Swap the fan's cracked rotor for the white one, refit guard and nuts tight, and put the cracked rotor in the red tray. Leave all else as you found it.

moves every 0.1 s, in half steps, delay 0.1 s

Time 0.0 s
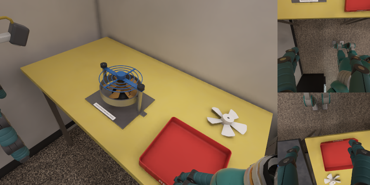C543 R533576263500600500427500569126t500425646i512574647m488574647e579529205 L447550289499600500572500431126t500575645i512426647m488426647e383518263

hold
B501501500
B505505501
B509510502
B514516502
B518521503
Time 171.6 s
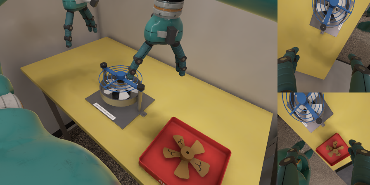C543 R513558340500600500596500527126t500425646i512574647m488574647e557509280 L448559392500600500466500406126t500575645i512426647m488426647e386531363

hold
hold
hold
hold
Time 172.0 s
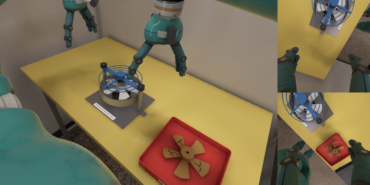C543 R513558340500600500596500527126t500425646i512574647m488574647e557509280 L448559392500600500466500406126t500575645i512426647m488426647e387531363

hold
hold
hold
hold
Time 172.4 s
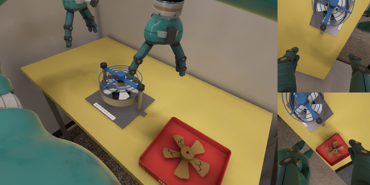C543 R513558340500600500596500527126t500425646i512574647m488574647e557509280 L448559392500600500466500406126t500575645i512426647m488426647e387531363

done
